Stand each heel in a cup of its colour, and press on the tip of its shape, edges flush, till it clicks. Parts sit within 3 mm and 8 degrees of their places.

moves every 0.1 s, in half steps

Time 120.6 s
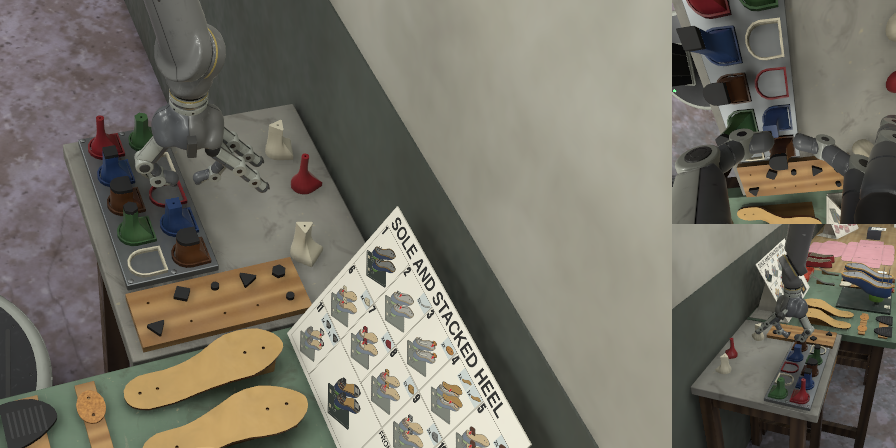C548 R481837561499600500598501519023t500476658i530624658m500521660r470624658e435683583

R587522446499512497500
R587526446501512498500
R588528444501512498500
R587530446501512498500
R584530449499512497500e525580469
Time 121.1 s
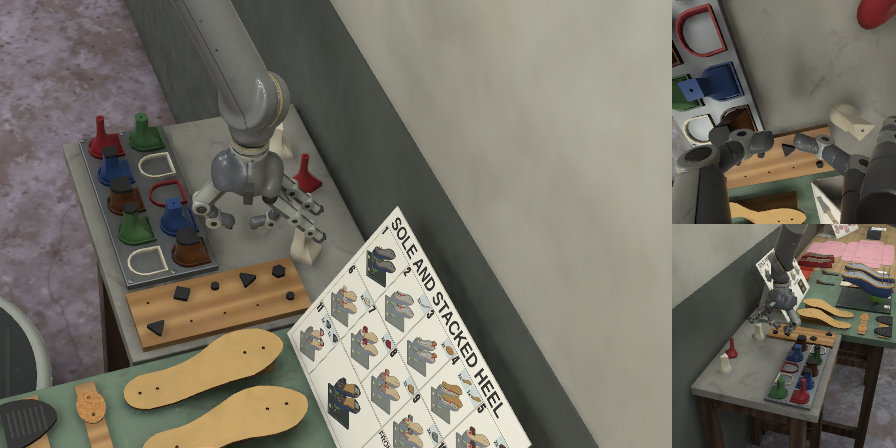C548 R505845546499600500600501507023t500476658i530625657m500521660r470625657e445703575

R575530454499512497500e518578469
R562528462501512496500e515572467
R540522475501510496500e509552478
R522514487e506530485
R510506497499502497500e504510491
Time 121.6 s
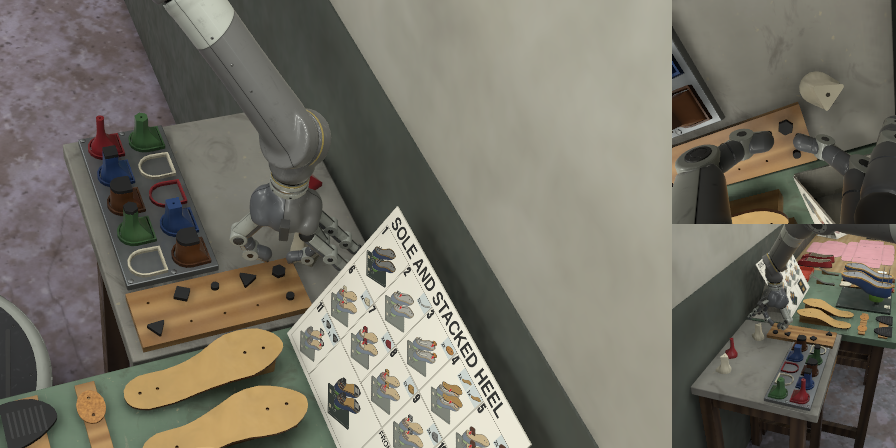C548 R519851537499600500600501498023t500476658i530625657m500521660r470624657e448721568

R503502499e501500498
hold
hold
hold
hold
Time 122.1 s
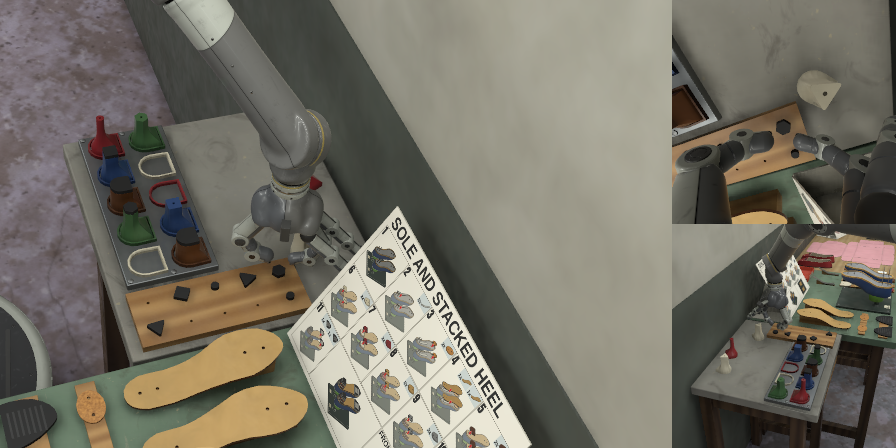C548 R520851537500600500600500498023t500476658i530625657m500521660r470624657e449721567

R500516500t500501500m500499500
R500530500t500503499i500498501m500496499r500498502
R498532499500502500500t500501500i500500499m500499500r500499500
R500524500t500503499i500498501m500496498r500498502
R500512500t500500501i500502498m500501501r500501499
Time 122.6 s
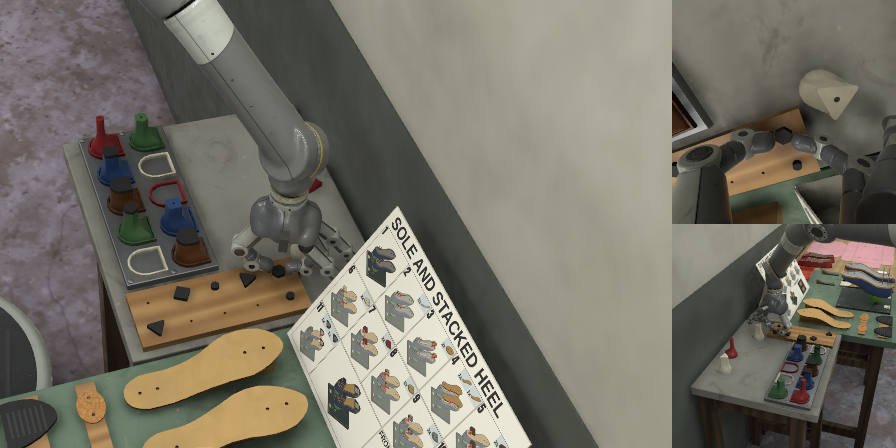C548 R520858537500600500600500497018t500478657i530623658m500519659r470621660e449726566

R500504500r500505496
Rr500504497
hold
Rt500504500m500496500
Rt500502499i500500501m500497499r500499501
Rt500504498i500497503m500495497r500497502
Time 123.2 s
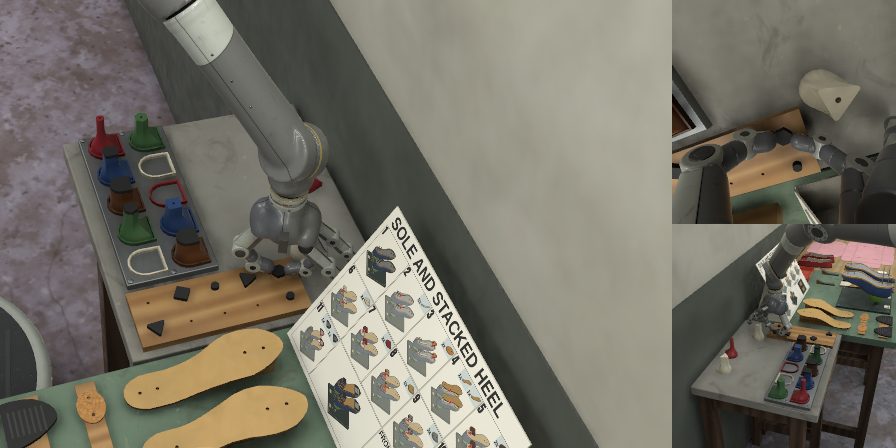C548 R520858537500600500600500497016t500479658i530625657m500518660r470624658e449727566

Rt500500499i500500501m500499499r500501499
Rt500502499i500498502m500496499r500499500
Rt500503499i500494505m500496499r500494504
Ri500493506r500492506
R500498500i500492506m500495499r500493505
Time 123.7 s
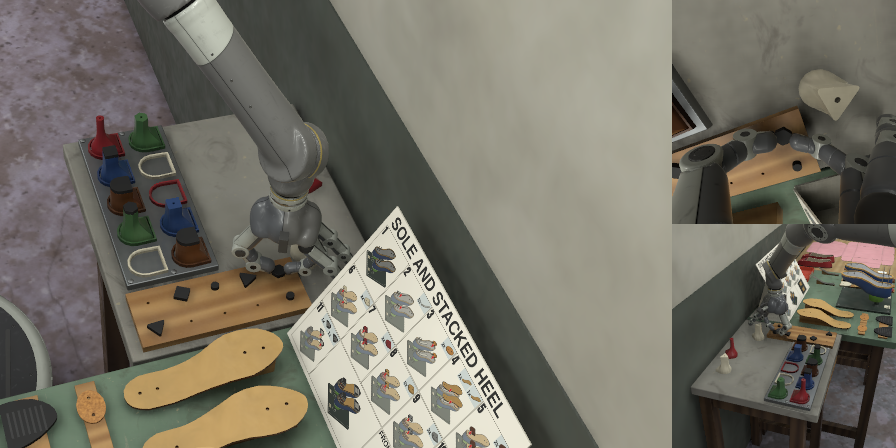C548 R520858537500600500600500497014t500479658i530618663m500517659r470617663e449727566

R500494500t500504498i500492506m500494498r500494505
R500486500i500492506m500493497r500493505
R497476501t500505498i500492505m500492497r500492505
R493458508500498500500i500492505r500492505
R485442518500494500500i500493504r500492505
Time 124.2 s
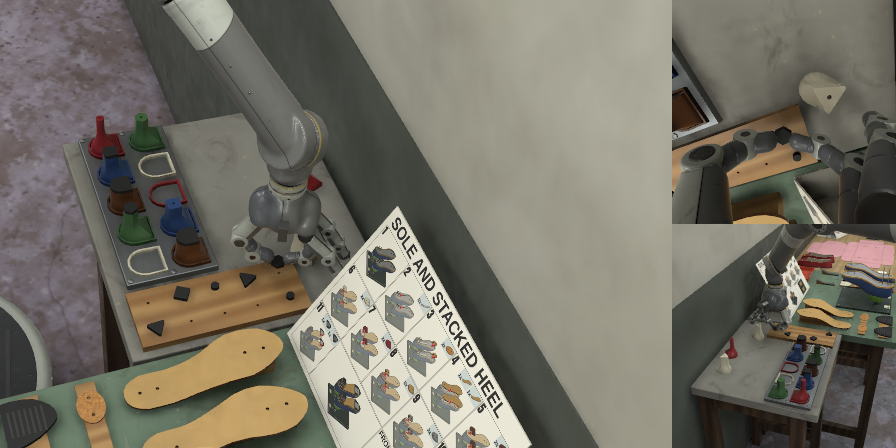C548 R519851538501600500600499498014t500479658i530607670m500517660r470607669e448720568

R465440536500490500500i500492504r500493504
R444446556499490502500i500493504r500492504
R435456569499490502500i500494503r500492504e473422558
R430466576501488503500i500494503m500493496r500494503e468428556
R428474575501488503500e467438552
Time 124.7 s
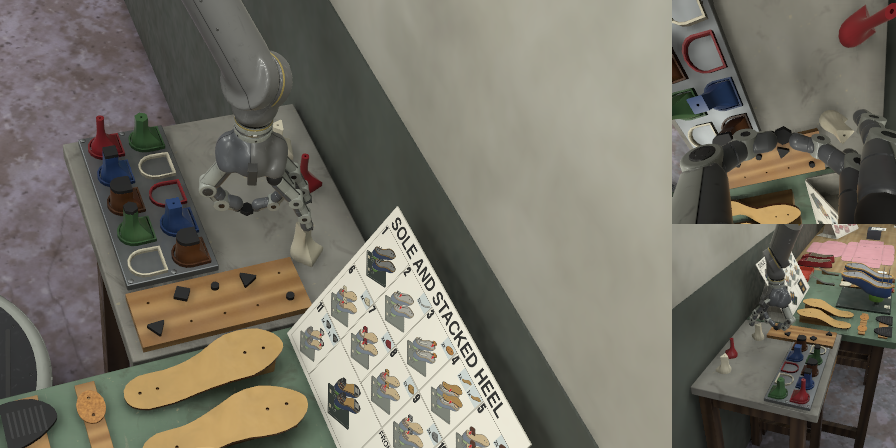C548 R505839553501600500600499508014t500480658i530598675m500517660r470597675e442697580

R429478573499488502500r500497502
R428484575499488502500
R428486577499488502500
R428488577499488502500
R428490577499488502500
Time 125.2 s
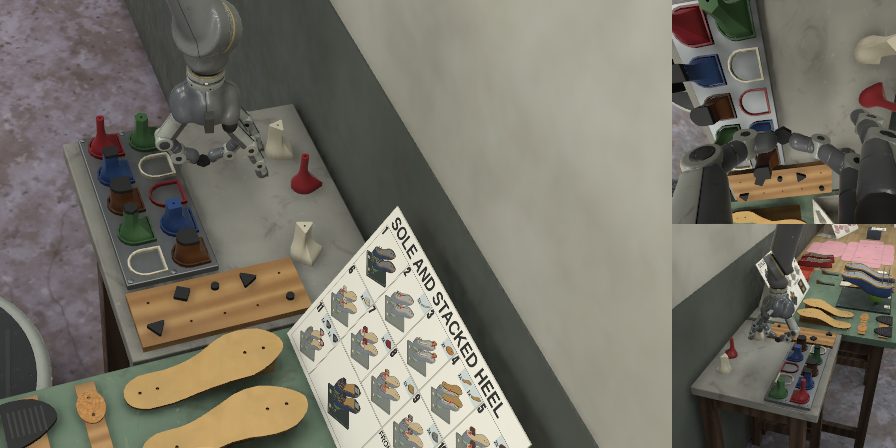C548 R485834574501600500598499519014t500480658i530595676m500517660r470595677e432683593

R428492577501488503500
R428494577501488503500
R428496575499488502500
R428498575499488502500e457482546
R434500571500488500500e461486541
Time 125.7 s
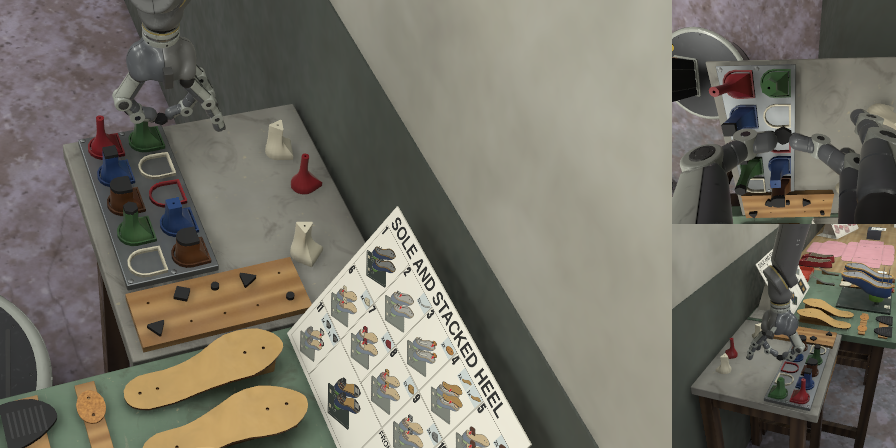C548 R463832598500600500595500532014t500480658i530595676m500517660r470594677e420675603

R443504560500490500500e468490533
R463506540501492503500e481496521
R479506520501494503500
R492504510
R496502505500498500500
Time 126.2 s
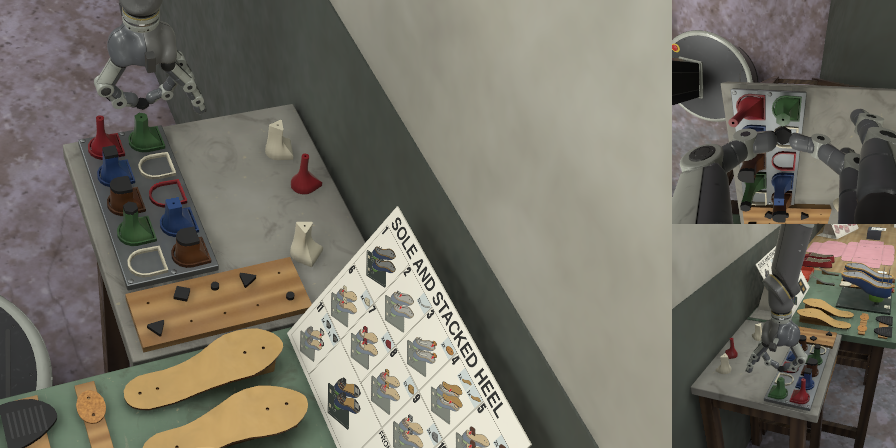C548 R455834606500600500593500537014t500479658i530595676m500517660r470594677e415674609

hold
hold
hold
hold
hold
R499510502
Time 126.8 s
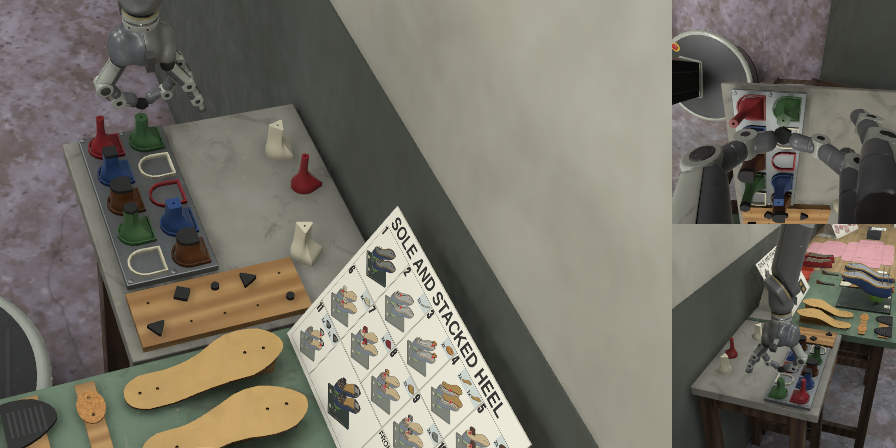C548 R455834606500600500593500538014t500479658i530595676m500517660r470594677e415674609

R499518504
R499520504
R499518504
R499516502
R500512500
